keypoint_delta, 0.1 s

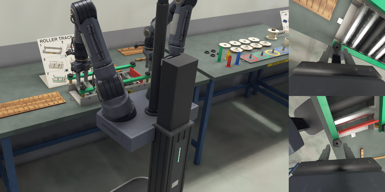R 75 828 1814, 0 100 0, -33 0 94, 43. L -284 827 1587, 0 100 0, 59 0 81, 43. Base. Camera 981, 3 49 87, 100 -6 0

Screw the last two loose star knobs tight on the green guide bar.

R500513500501500500501500500 L501515500 B500500500
